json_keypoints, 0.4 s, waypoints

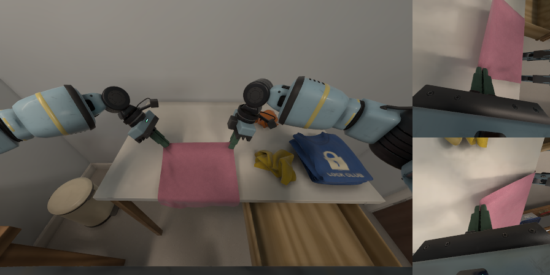R 542 -95 903, -10 25 -96, -100 -2 10, 2. L 548 156 905, -11 -57 -81, -99 5 9, 2. Base. Head 0 46. Camera 201 0 1294, 70 0 -72, 0 -100 0
{"right": {"points": [553.4, -125.3, 1018.3, 552.7, -95.2, 901.6, 531.0, -95.5, 903.7]}, "left": {"points": [560.7, 224.8, 1002.0, 537.2, 156.4, 905.6, 558.7, 155.4, 903.6]}, "base": [0.0, 0.0, 0.000], "head": [0.000, 0.801]}

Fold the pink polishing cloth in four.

{"right": {"points": [598.6, -126.1, 999.4, 606.0, -95.3, 883.2, 586.0, -95.3, 883.7]}, "left": {"points": [606.9, 225.3, 980.1, 592.8, 156.8, 882.1, 612.8, 156.2, 881.6]}, "base": [0.0, 0.3, 0.000], "head": [-0.013, 0.809]}
